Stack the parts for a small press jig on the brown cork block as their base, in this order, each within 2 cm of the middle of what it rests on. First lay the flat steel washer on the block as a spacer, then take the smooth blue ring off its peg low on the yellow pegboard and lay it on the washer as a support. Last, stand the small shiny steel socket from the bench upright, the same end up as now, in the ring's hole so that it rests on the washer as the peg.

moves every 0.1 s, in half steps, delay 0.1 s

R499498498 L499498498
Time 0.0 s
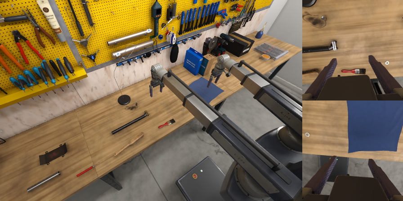C549 R625700470500600499584500554080e635638446 L509700444500600500584500554080e522638423

R493498498503500501500 L492498488503498501500
R482498496508498504494 L478498472505494502500
R468496492513496506500 L457496449508490506500
R454494489518494509490 L441496427511486509500
R444492486520494510500 L431494412515484512500
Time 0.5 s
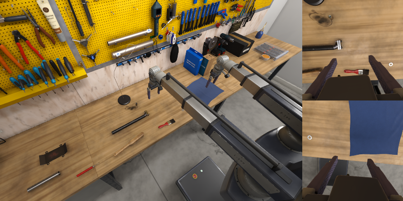C549 R619700469496600507583499556070e632638441 L500700436496600505580500560080e518638412

R443490484521494512496 L432494407515482512500
R443488484519494512500 L436492406513482514500
R445488483519494512496 L437490405513482514500
R445486481519494512500 L440490400513482514500
R444482479520492514495 L444488399513482514500
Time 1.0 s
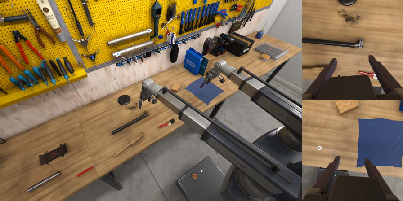C549 R604698465486596524580497560062e626638428 L483699412484597516570500571080e511638384

R443480477520492514500 L449486397512482515500
R447478476518494515496 L456484397512482515500
R447478474518494515500 L459484394510480518500
R448476473517492517496 L463482392510480518500
R450474471517492517500 L466480391510482518500
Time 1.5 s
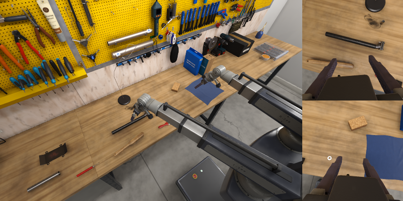C549 R590693459472588538577496564049e622638415 L471695385468592523557500582080e512638357

R451472468517492517496 L471480392510482518500
R452470466517494517500 L474478388510480518500
R454468465517494517496 L478476389508480518500
R456468465515492518500 L485474389507480519500
R455466463515492518497 L491474389507480519500
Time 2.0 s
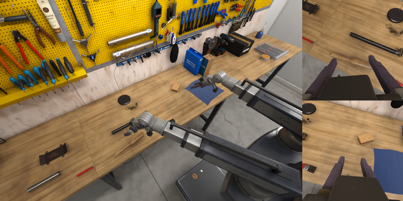C549 R577686451458577548573498568041e621638402 L464690357450583524543500591080e518638331

R460466465512492517500 L496474396507482519500
R467468465512492515500 L499474405506484517500
R473474471509494514500 L501478423505486513500
R482480479506496511500 L504484446501490510500
R490488489 L503490467500494506500
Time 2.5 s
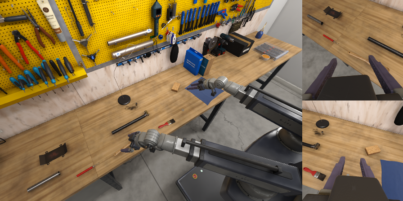C549 R569679443446566552569500572038e621638393 L463685335437575520531500595080e526638315

R497494497 L502494487
hold
R501498502500500500500
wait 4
R503498501
L503496503
hold
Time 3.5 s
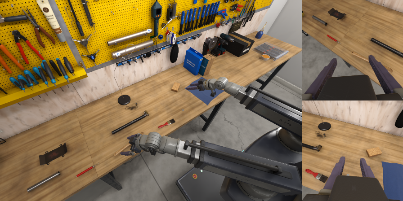C549 R568679442445565552569500572038e621638392 L463684333436574520530500596080e527638314

L501498502
hold
hold
R500504500e502508499 L502504499e502508499
R503514501e502516499 L502512499e502516499
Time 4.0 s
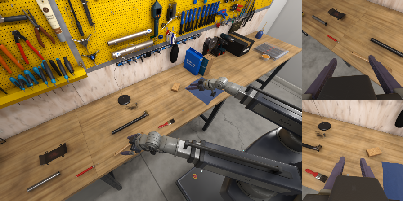C549 R568679442446566552569500572038e621638392 L463684333436575520530500596080e527638314

R503524501e502528499 L502524499e502528499
R501534502e502536499 L501534502e502536499
R500544500e498542501 L501542502e498542501
R500552500e496546501 L501550502e496546501
R502558499e495546504 L500558500e492546503
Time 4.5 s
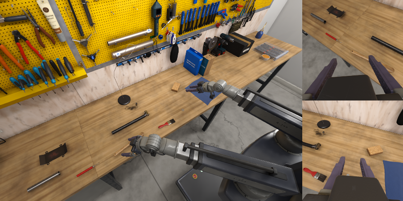C549 R568687443446566552569500572038e621647392 L463693333436574520530500596080e527647314

R501556502e497546503 L500558500e494546502
R501552502e498546501 L500552500501500504500e498546501
R500552500e500546500 L503552501e502546499
R502552499503500503500e500548500 L503552501e500548500
R502550499e500548500 L503552501e500548500
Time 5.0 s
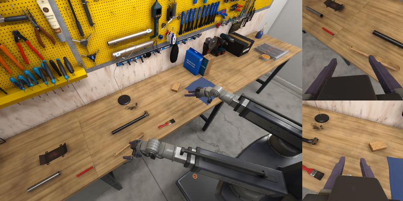C549 R568700442446567551569500572038e620660393 L463706333437576519530500596080e526660314

R503550501e500546500 L500550500e500546500
R501550502e501546502 L500550500e500546500
R501554502e497546503 L500554500e498546501
R500554500e499548503 L503554501e498548501
R502552499e500546500 L503552501e500546500
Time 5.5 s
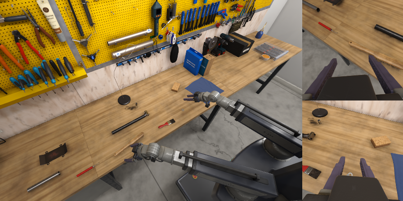C549 R568713443446567552569500572038e620672393 L463718333437576519530500596080e526672314

R502550499e500546500 L503550501e500546500
R501552502e500546500 L500552500e498546501
R501552502e499546503 L500552500e498546501
R500552500e500546500 L500552500e498546501
R502552499e500548500 L500552500e498548501
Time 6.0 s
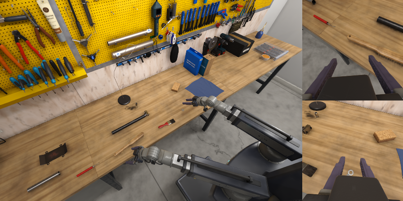C549 R568725443446567552569500572038e620684393 L463731333437575519530500596080e527684314

R500552500e500548500 L500552500e498548501
R501552502e501546502 L501552502e498546501
R501548502e502546499 L503548501e503546501
R502540499e505546496 L503540501e506546500
R502528499e505536496 L502528499e506536498
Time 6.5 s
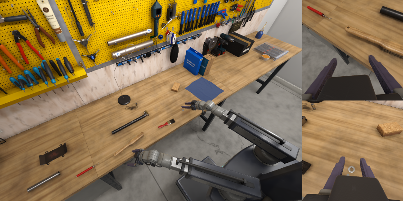C549 R568736443446566552569500572038e620695393 L463742333437575519530500596080e527695314

R502516499e502520499 L500516500e502520499
hold
hold
hold
hold
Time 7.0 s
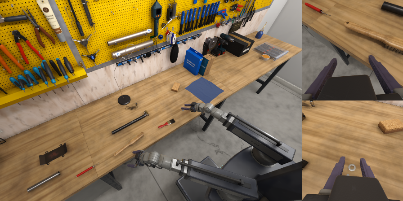C549 R569740442445565552569500572038e621700392 L463746333436574520530500596080e527700314

R499518503491500493500
R498536505483500483500
R496544508479500477500
R500540506480500479500
R501524504487500486500
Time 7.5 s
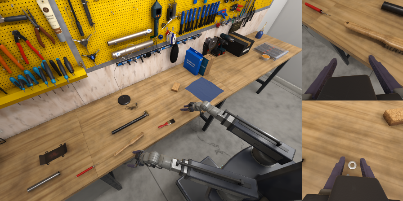C549 R568748443454578543569500572038e615700399 L463746333436574520530500596080e527700314

hold
R501500497
hold
hold
R501500502
R501502502497502499500
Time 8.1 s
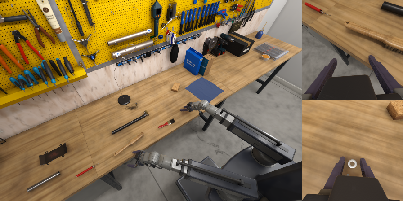C549 R568750443457580541569500572038e613700400 L463746333436574520530500596080e527700314

R501504502497502497500
R500506500496500495500
R502506499496500495500
R502504499497500497500
R500502500497500497500
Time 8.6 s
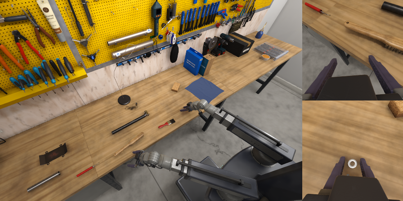C549 R568751443459582540570500572038e612700401 L463746333436574520530500596080e527700314

R501502502
R501502502497500497500
R500500500500500500500
hold
hold
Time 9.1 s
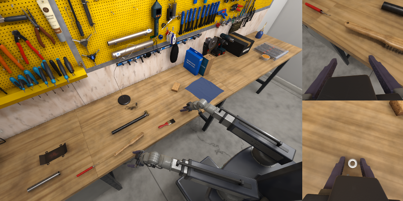C549 R568752443460583539570500572037e612700401 L463746333436574520530500596080e527700314

hold
hold
hold
R501502502499500498463
hold
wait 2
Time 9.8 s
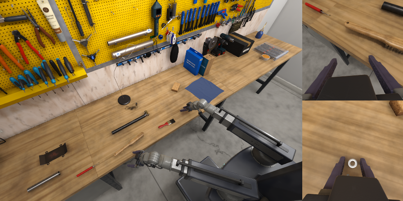C549 R568752443460583538570500572037e611699402 L463746333436574520530500596080e527699314

hold
R505500507
hold
hold
hold
R501496504 L501494502
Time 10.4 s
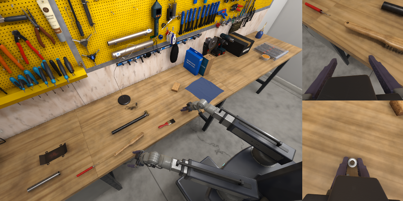C549 R568752443460583538569501572022e612700401 L463746333436574520530500596080e527700314

R501484504e498482501 L501480502e500482500
R501466502e498466501 L500466500e500466500
R502456499e500458500 L502456499e500458500
R502462499e500464500 L502462499e500464500
R501478502e500480500 L501478502e500480500
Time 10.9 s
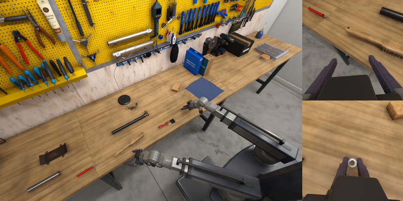C549 R568745443460583538570500572022e611694402 L463740333436574520530500596080e527694314

hold
L500498500
hold
hold
hold
R501490504504500505500
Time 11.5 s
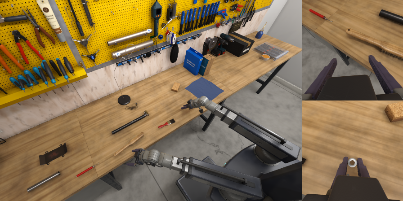C549 R568744443460583539570500572022e611692402 L463738333436574520530500596080e527692314

R499482509510500509500
R497474522513502514500
R492470539513504514500
R484478565510506511500
R479488586506508506500
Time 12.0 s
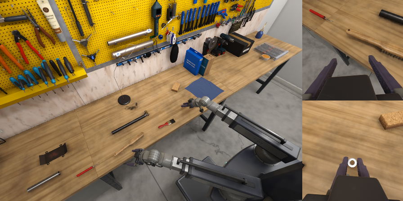C549 R567739449454576546571500571022e613692404 L463738333436574520530500596080e527692314

R478496601501510502500
R480498607500510500500
R482498608500510500500
R484498607500510500500
R488498606500510500500
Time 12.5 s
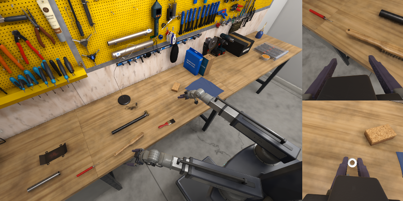C549 R562738475457575551576500565022e605692427 L463738333436574520530500596080e527692314

R491498607502510499500
R495498608500508500500
R496500605500508500500
R499506589497508497500
R498512573492506494500
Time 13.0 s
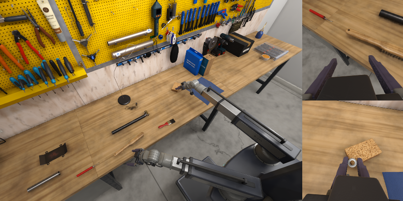C549 R561739503461575554581500559022e599692450 L463738333436574520530500596080e527692314

R497514552491504493500
R497514535491502493500
R499506515
hold
hold
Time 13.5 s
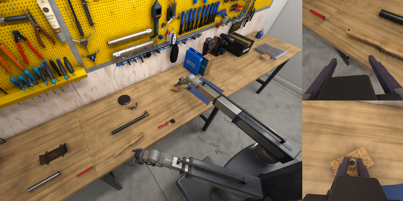C549 R560742513466580550583500556022e595692460 L463738333436574520530500596080e527692314

hold
hold
R499498498
hold
hold
hold
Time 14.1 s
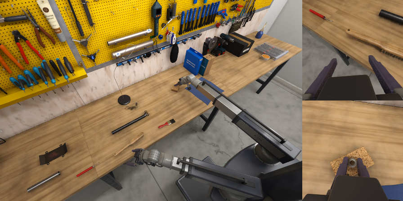C549 R560742512466580550583500556022e595692460 L463738333436574520530500596080e527692314

R500500500498500501500
R503504501496500499500
R503506501495502498500
R503506501494502496500
R502506499
R502504499497500497500
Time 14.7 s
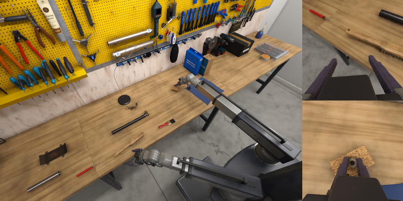C549 R560743513468583547583500556022e594692462 L463738333436574520530500596080e527692314

R502502499497500497500
R500502500
R502498499500500500500
hold
hold
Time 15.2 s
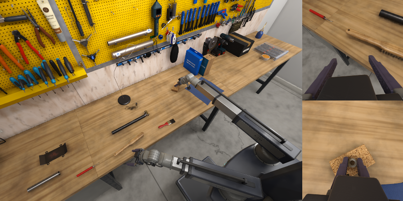C549 R560744512469583546583500556022e594692462 L463738333436574520530500596080e527692314

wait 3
R500496500500500500510
R500496500501498502507
hold
R500496500503500501511
R502490499506500504500
R501482497511500507514
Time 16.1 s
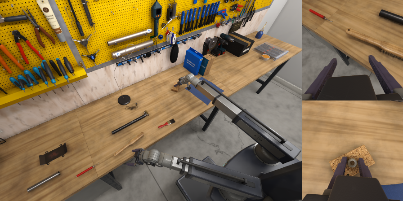C549 R560743512468582547583500556029e595692462 L463738333436574520530500596080e527692314

R507474491514500510500
R514468480517500513521
R529472462515500512500
R540478446511500507516
R547484435508500506500
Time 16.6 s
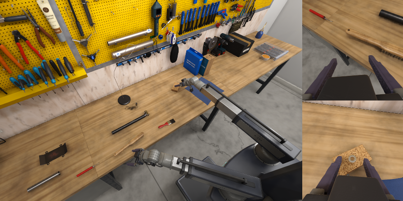C549 R564738507462573556583500556059e601692453 L463738333436574520530500596080e527692314

R548486432506500504513
R546488437506500504500
R539490446505500502504
R530492460
R520494472501500502500
